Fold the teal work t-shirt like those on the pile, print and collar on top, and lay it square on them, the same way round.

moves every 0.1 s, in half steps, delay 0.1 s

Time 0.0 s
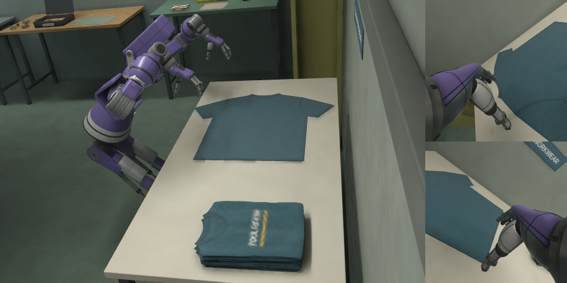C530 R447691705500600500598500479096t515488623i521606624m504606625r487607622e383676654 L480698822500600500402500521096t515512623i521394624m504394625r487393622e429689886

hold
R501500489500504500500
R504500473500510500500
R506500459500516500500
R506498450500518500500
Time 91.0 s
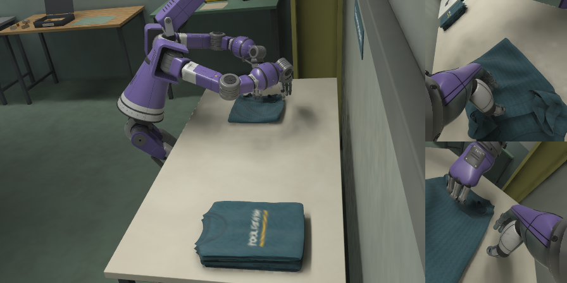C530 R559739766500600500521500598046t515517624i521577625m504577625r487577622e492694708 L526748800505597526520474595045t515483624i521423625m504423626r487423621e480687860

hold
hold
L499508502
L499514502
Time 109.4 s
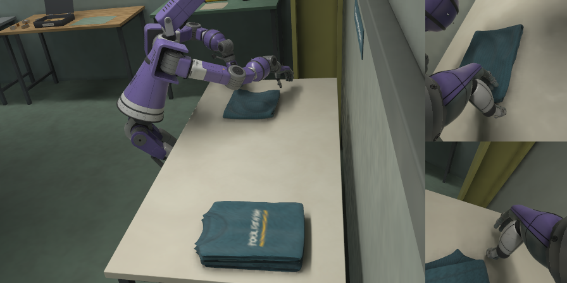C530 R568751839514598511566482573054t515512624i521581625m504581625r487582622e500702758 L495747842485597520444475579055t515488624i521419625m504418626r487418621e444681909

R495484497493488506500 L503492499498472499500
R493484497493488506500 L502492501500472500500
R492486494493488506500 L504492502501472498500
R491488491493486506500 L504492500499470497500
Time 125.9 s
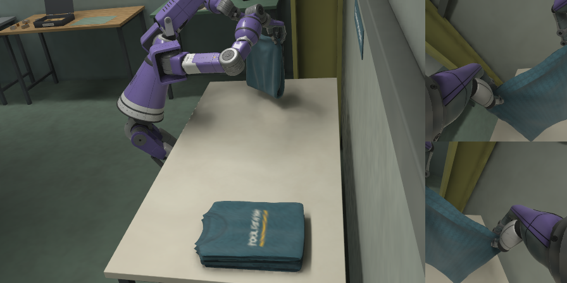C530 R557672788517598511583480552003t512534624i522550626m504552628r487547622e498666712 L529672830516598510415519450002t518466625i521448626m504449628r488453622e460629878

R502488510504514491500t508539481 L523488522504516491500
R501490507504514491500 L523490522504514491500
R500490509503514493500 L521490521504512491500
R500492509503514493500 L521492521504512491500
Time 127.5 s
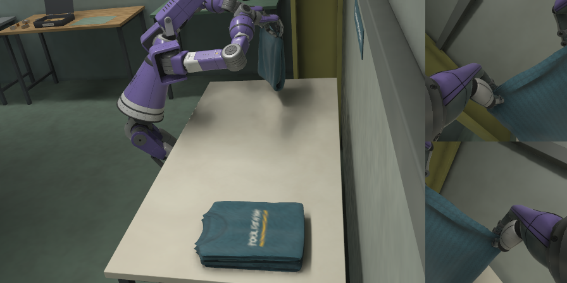C530 R558667797541591509588458521002t511535624i522550626m504552628r487547622e501664719 L546667846541591508411541482001t519465625i521447626m504450628r488453622e453637894

L503500503
hold
hold
hold
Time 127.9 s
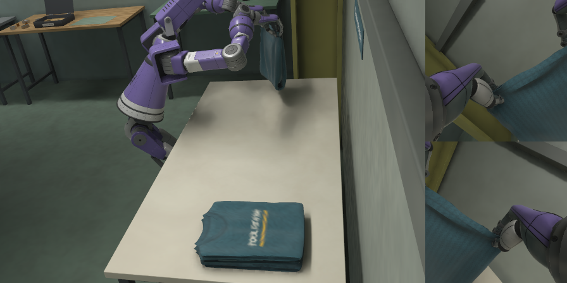C530 R559667797541591510588457519002t511535624i522550626m504552628r487547622e501664720 L547667846541591508411542483001t519465625i521447626m504450628r488453622e453638894

hold
hold
hold
hold
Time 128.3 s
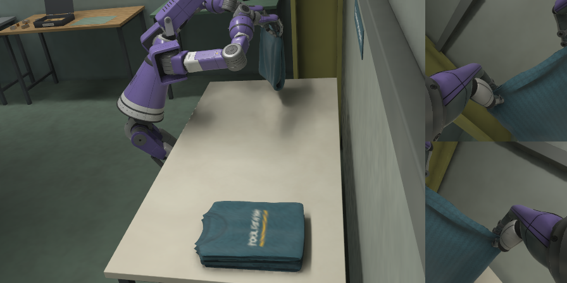C530 R559667797541591510588458519002t511535624i522550626m504552628r487547622e501664720 L547667846541591508411542483001t519465625i521447626m504450628r488453622e453638894

hold
hold
hold
hold
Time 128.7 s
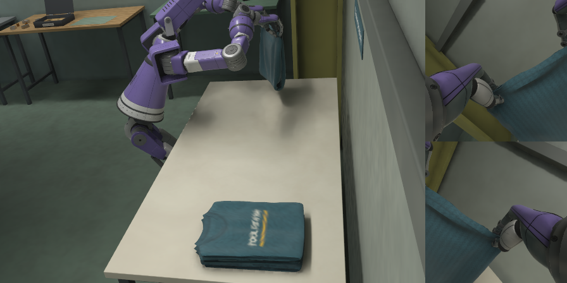C530 R559667797541591510588458519002t511535624i522550626m504552628r487547622e501664720 L547667846541591508411542483001t519465625i521447626m504450628r488453622e453638894

hold
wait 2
B499498499
B499496499
B499495499
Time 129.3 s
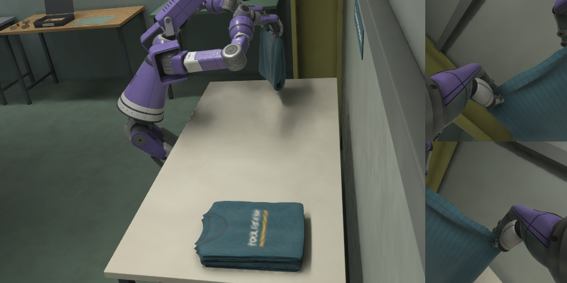C530 R558667797541591509588458519002t511535624i522550626m504552628r487547622e501664719 L547667846541591507411542483001t519465625i521447626m504450628r488453622e453638893

B498493498
B497491497
B496489497
B496487497
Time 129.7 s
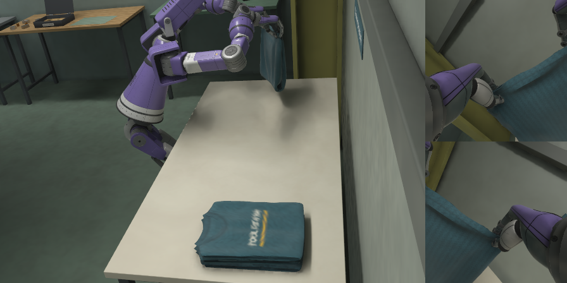C530 R558667791541591509589458519002t511535624i522550626m504552628r487547622e501664715 L547667840542591507411542484001t519465625i521447626m504450628r488453622e453638889

B496485496
B495484495
B495482495
B494481495
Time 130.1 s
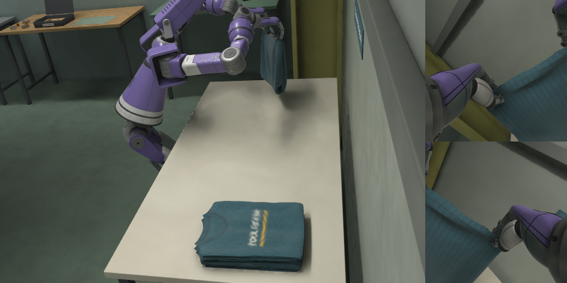C530 R558667783542591509589458518002t511535624i522550626m504552628r487547622e499664706 L547667832542591507411542485001t519465625i521447626m504450628r488453622e454638882

B493479494
B493477493
B493476493
B492474493
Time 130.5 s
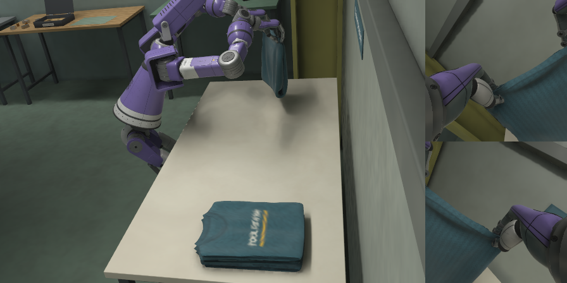C530 R557667768542591508589458516002t511535624i522550626m504553628r487547622e497664695 L547667818542591506410542487001t520465625i521447626m504450627r488453622e455638871

B491473493
B491471492
B491470491
B490468491
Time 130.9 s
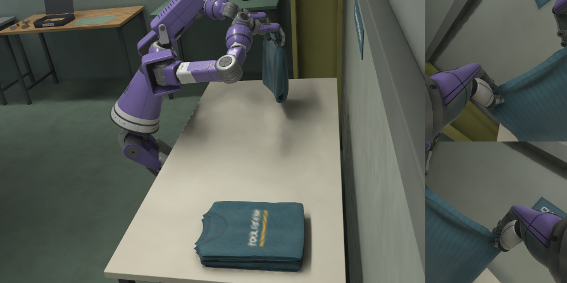C530 R556667754542591507589457514002t510535624i522550626m504553628r487547622e494664680 L547667804542591505410542489001t520465625i521447626m504450627r488453622e456638857

B490467491
B489466491
B489465490
B489465490
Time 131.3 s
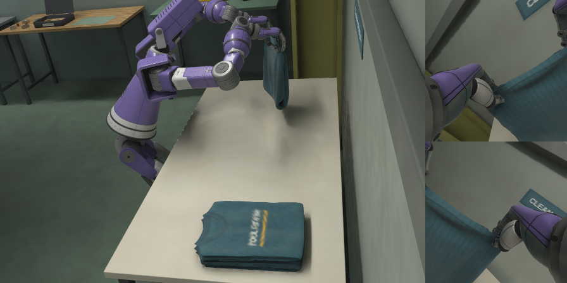C530 R554667735542591506590458511002t510535624i522550626m504553628r487547622e490664663 L546667785542591504410542491001t520465625i521447626m504450627r488453622e457638841

B489464489
B488462489
B488461489
B488461490
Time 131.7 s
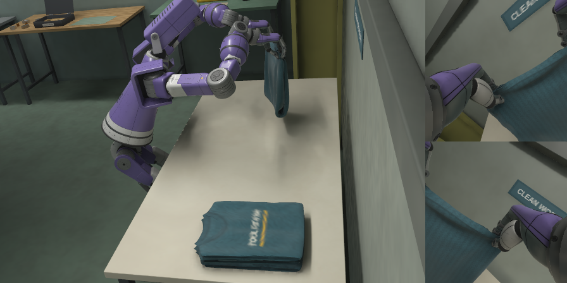C530 R551667714542591505590458509002t510535624i522550626m504553628r487547622e485664644 L545667764542591503409542494001t520465625i521447626m504450627r488453622e457638823

B487460489
B487460489
B487459488
B488459488
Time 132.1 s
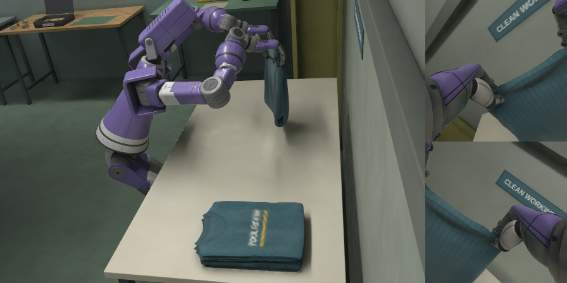C530 R547667692542591503590457506002t510535624i522550625m504553628r487547622e478664624 L542667742542591501409542497001t520465625i521447626m504450627r488453622e457638804

B487457488
B487458488
B486458488
B486457488
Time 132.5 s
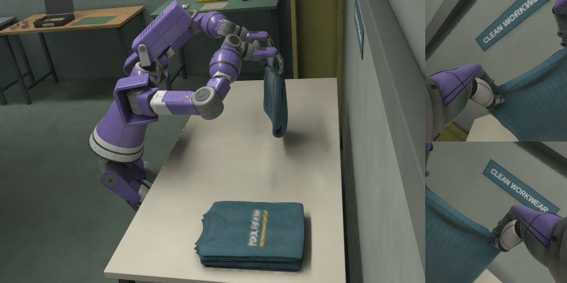C530 R541667665542591501591458502002t510535624i522550625m504553628r487547622e471664603 L539667716542591499409542501001t520465625i521447626m504450627r488453622e456638783

B487457488
B487457488
B487457488
B487458488
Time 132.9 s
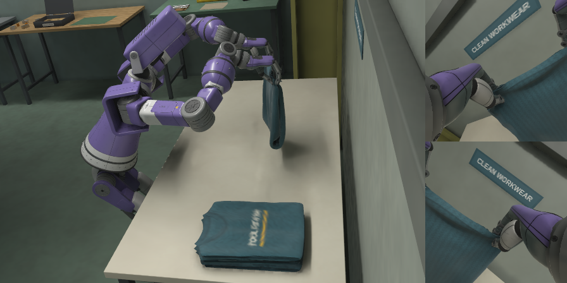C530 R536667642542591500591458499002t510535624i522550625m504553628r487547622e463664582 L535667692542591498409542504001t520465625i521447626m504450627r488453622e454638763

B486458488
B486458488
B487459489
B488459489
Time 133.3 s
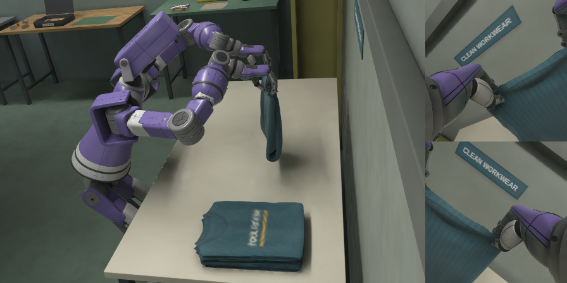C530 R530667622543591499590457496002t510535624i522549625m504553628r487547622e455664561 L531667672542591497410542507001t520465625i521447626m504450627r488453622e452638742

B488460489
B487460488
B487461489
B488461489
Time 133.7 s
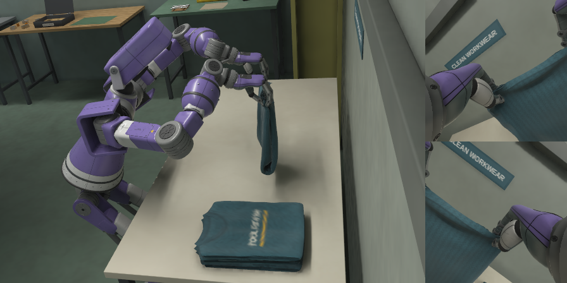C530 R523667600542591497590458493002t510535624i522549625m504553628r487547622e446664542 L526667650542591495410542510001t520465625i521447626m504450627r488453622e449638723

B489463490
B489463489
B489464490
B489465490
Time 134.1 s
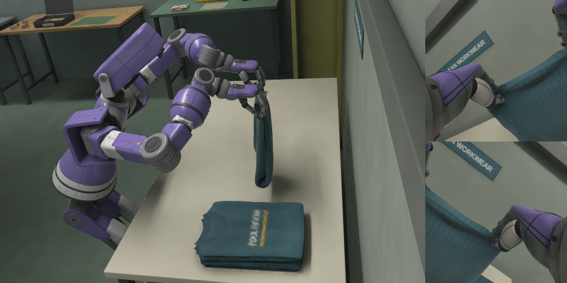C530 R516667581542591496590458491002t510535624i522549625m504553628r487547622e437664525 L520667631542591494410542512001t520465625i521447626m504450627r488453622e446638706

B489467491
B490468491
B491469491
B491470492
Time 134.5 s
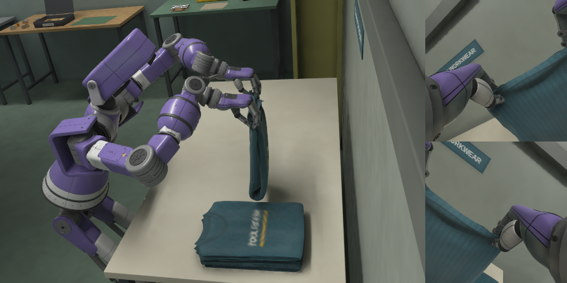C530 R509667562542591495590457488002t509535624i522549625m504553628r487547622e429664510 L514667612542591493411542515001t520465625i521447626m504451627r488453622e443638691

B491472492
B491473493
B492475493
B493476493
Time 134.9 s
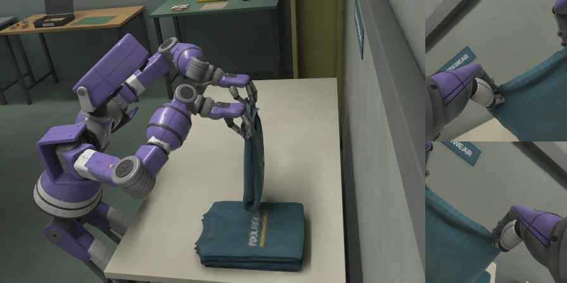C530 R503667550542591494589457486001t509535624i522549625m504553628r487547622e422664498 L510667600541591492411542517001t521465625i521447626m504451627r488453622e440638678

B494478493
B494480494
B494481495
B494483496
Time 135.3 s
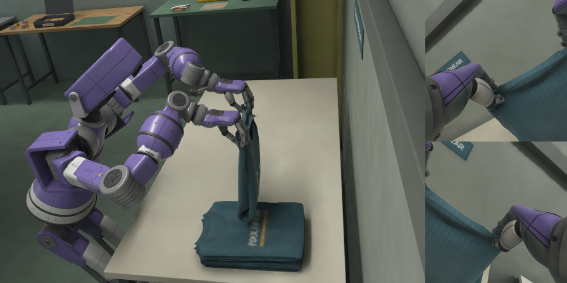C530 R499667539542591493589458485001t509535624i522549625m504553628r487547622e417664488 L506667588541591491411542518001t521465625i521447626m504451627r488453622e437638668

B495485496
B496487496
B497488496
B497490497
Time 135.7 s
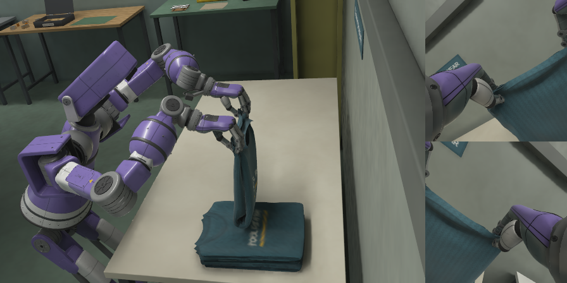C530 R496667532542591493589457484001t509535624i521549625m504553628r487547622e413664482 L504667581541591491411542519001t521465625i521447626m504451627r488453622e436638662

B498492498
B498494499
B498495499
hold
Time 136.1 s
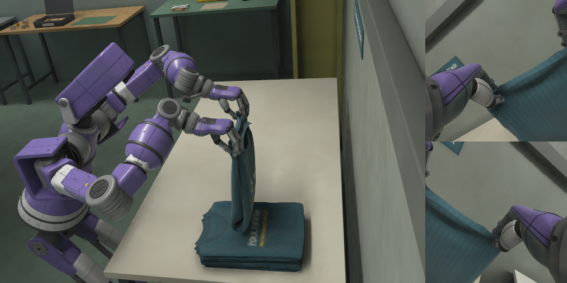C530 R494667528542591493589458483001t509535624i521549625m504553628r487547622e411664479 L502667578541591491411542520001t521465625i521447626m504451627r488453622e435638659

hold
hold
hold
hold
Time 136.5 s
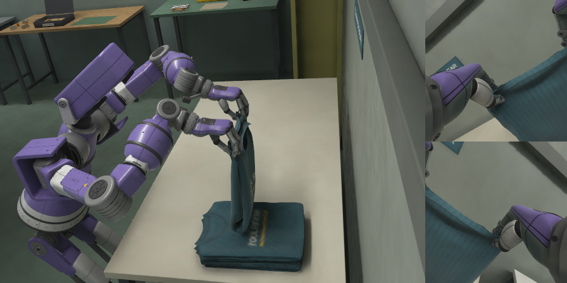C530 R494667528542591493589458483001t509535624i521549625m504553628r487547622e411664479 L502667578541591491411542520001t521465625i521447626m504451627r488453622e434638659

hold
hold
hold
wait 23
R508500493 L508500493501500498500
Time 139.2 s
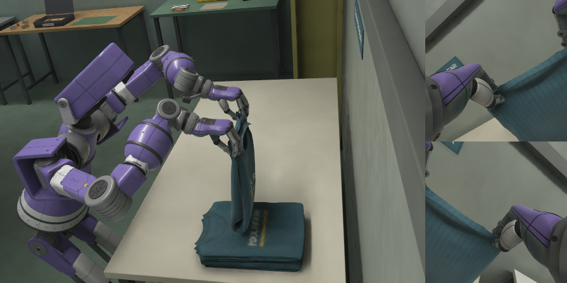C530 R494667528542591493589457483001t509535624i521549625m504553628r487547622e411664479 L502667578541591491411542520001t521465625i521447626m504451627r488453622e434638659

R517500486499500497500 L518500484500500496500
R524502480498500495500 L524500480
R525502479498500495500 L525500479498500495500
R526500477498500495500 L526500477
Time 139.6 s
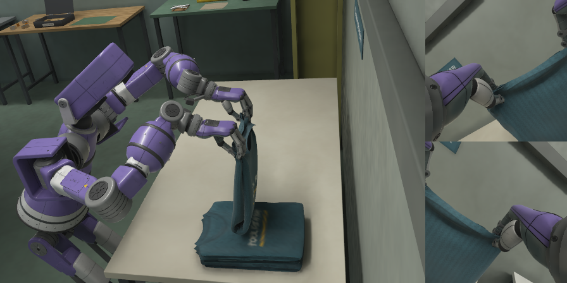C530 R498667524544589492588455484001t509535624i521549625m504553628r487547622e411665479 L507667574544589490413545519001t521465625i521447626m504451627r488453622e437639655

R528500478498500495500 L528500478498500495500
R531500477499500493500 L531500477499500493500
R532500478499500493500 L532500478499500493500
R533500476499500493500 L532500478499502493500e510504474
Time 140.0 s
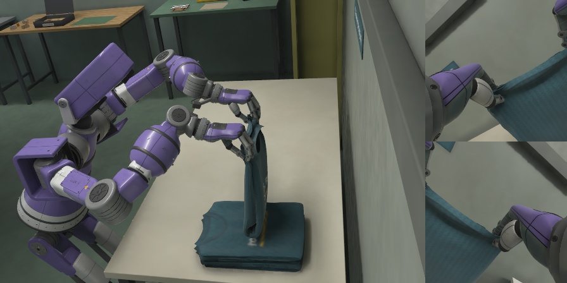C530 R505667520548587491586451484001t509535624i521549625m504553628r487547622e411667479 L513667569547588490415548519001t521465625i521447626m504451627r488453622e439640649

R533500476499500493500 L534500478497500492500e511506472
R535502477499500493500 L535500477497500492500e510504469
R534502478499500493500 L536502479499500493500
R536502479500500491500 L538502480500500491500
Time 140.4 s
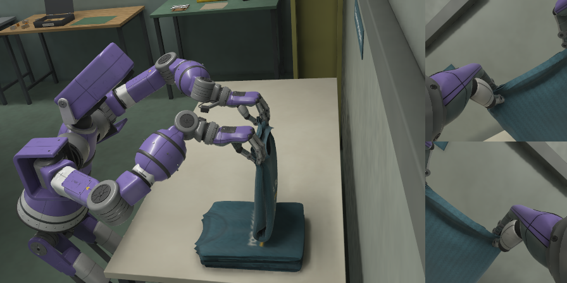C530 R512667515552585490584447485001t509535624i522549625m504553628r487547622e412668479 L521667564551585489417553519001t521465625i521447626m504451627r488453622e441641643

R538502480498500490500 L538502480498500490500
R539502483497500492500 L539500483497500492500
R538500485497500492500e510498511 L538502485497500492500
R540500485500502491500 L540502485498500490500
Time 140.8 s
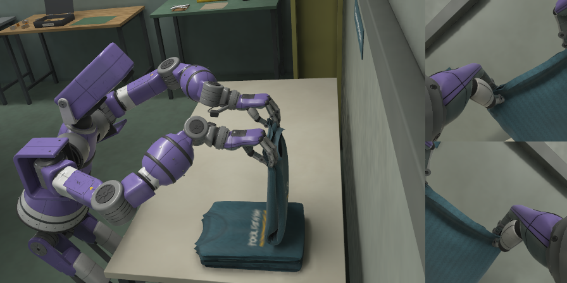C530 R521668511556582489581443485001t509535623i522549625m504553629r487547622e414669482 L529667560556582487420558518001t521465625i521447626m504451627r488453622e444644637

R540500485500502491500 L539504487498500490500
R540504490500500491500 L541502488498500490500
R542504491498500490500 L542502491498500490500
R544506492498500490500 L544506492498500490500e506516468
